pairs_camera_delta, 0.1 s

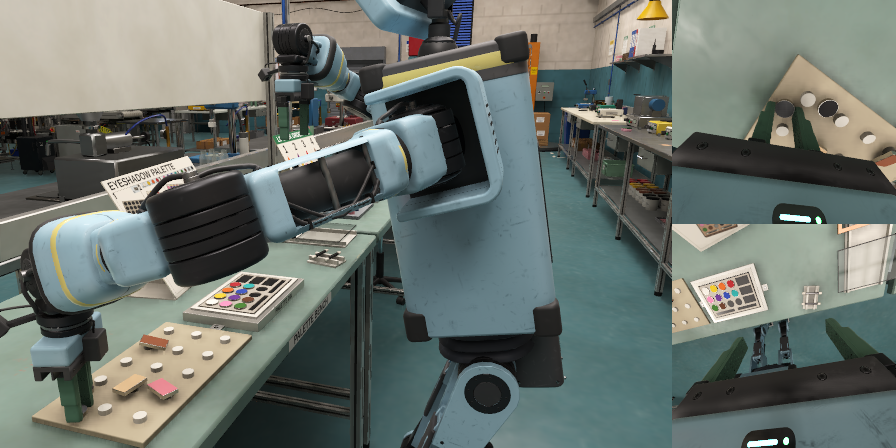R -98 -217 1229, 0 96 27, 31 -25 92, 110. L -366 259 738, 1 97 26, -4 -26 97, 25. Base. Camera 467, 0 -97 -26

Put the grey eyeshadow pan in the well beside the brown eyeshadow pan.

L: position x=+0 y=-10 z=-3 rotation rx=+0.0 ry=+0.0 rz=+0.1 grip=-3 | base forward=+0 left=+0 turn_left=+0.0
